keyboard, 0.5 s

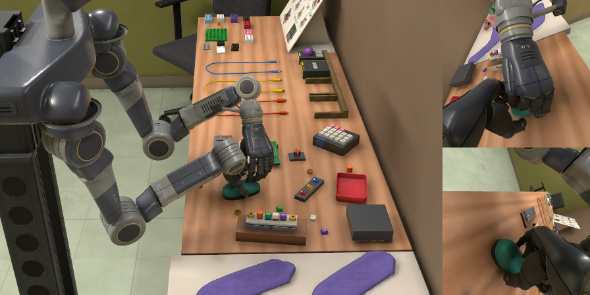R 33 1038 1456, 41 90 18, -37 -2 93, 35, tips 15 13 125, 15 83 126, 6 44 74, -10 40 66, -21 39 60. L 55 1012 1486, -16 99 3, -36 -8 93, 29, tips 15 -25 124, 21 -69 126, 4 -69 125, -12 -70 122, -27 -72 109. Base. Camera 1062, -1 53 85, 100 2 0

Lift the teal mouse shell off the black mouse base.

R> a1 r5 x3 thumb 0 2 0 index 0 -7 0 L> a1 f12 w2
